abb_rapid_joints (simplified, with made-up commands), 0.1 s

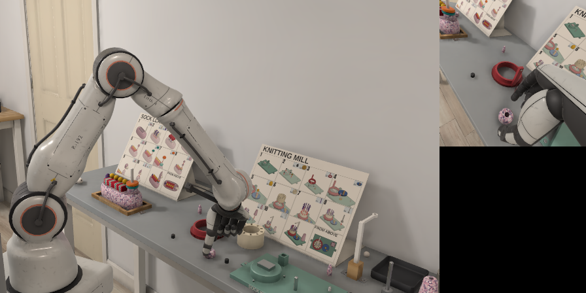R joints 48 25 117 47 52 -112, 495 -240 870, -4 26 -96, 99 14 0, 41, tips 21 24 177, 21 110 178, 9 62 105, -14 57 94, -31 56 85. Torso joints 520. Base. Camera -669 -732 1552, 89 36 -29, 39 -92 3
MoveAbsJ [47.7,24.8,117.3,47.2,52.3,-112.0], v10, fine, tool0;
g_MoveTo 40.6;
Set_thumb [21.4,23.7,177.0];
Set_index [21.4,109.5,178.3];
Set_middle [8.9,61.6,105.4];
Set_ring [-14.2,57.1,94.0];
Set_little [-30.6,55.6,84.9];
Set_torso [520.4];
Set_base [0.0,0.0,0.0];

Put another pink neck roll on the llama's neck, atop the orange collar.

MoveAbsJ [47.5,24.7,117.5,47.5,52.1,-112.1], v20, fine, tool0;
g_MoveTo 40.8;
Set_thumb [21.6,23.7,177.0];
Set_index [21.4,109.7,178.3];
Set_middle [8.9,61.6,105.5];
Set_ring [-14.3,57.1,94.1];
Set_little [-30.3,55.6,85.0];
